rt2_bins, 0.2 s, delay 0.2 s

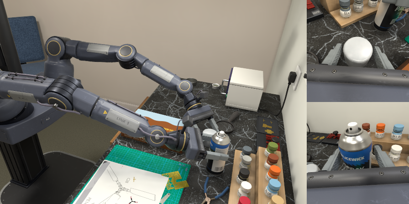R 887 -59 99, 92 34 -21, 34 -94 -1, 73. L 837 77 32, 65 -54 -54, -64 -77 0, 72. Camera 885 -708 637, -30 80 -52, 93 36 2

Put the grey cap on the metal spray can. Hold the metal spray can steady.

0 128 128 128 128 128 128 93 128 128 128 128 128 128 103
